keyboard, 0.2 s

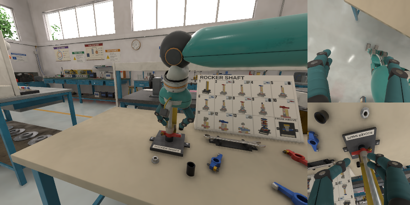R 68 167 366, 8 89 45, -91 -12 40, 40, tips 0 -29 145, 12 28 147, -12 28 147. L -366 -61 102, -1 100 0, 100 1 7, 126, tips 0 75 145, 12 -74 147, -12 -74 147. Base. Head 5 15. Camera 282, 0 26 97, 100 0 0

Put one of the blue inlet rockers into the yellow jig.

R> d37 r16 s19 e11 j6
